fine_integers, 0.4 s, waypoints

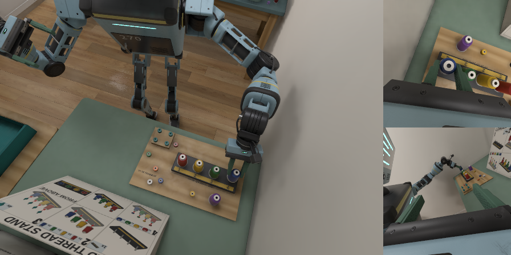R 381 -245 315, 26 96 -11, 89 -28 -36, 110. L 663 434 106, 53 -6 -84, -12 -99 0, 34. Base. Camera 860 259 778, -47 1 -88, -9 99 6
38100,-24495,31477,-16082,-8093,-10804,11000,66300,43395,10581,29830,-1738,8654,3351,0,0,0

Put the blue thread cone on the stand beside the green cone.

38088,-24491,31479,-16082,-8095,-10807,11000,66292,43412,7408,29832,-1734,8656,29,3,11,0
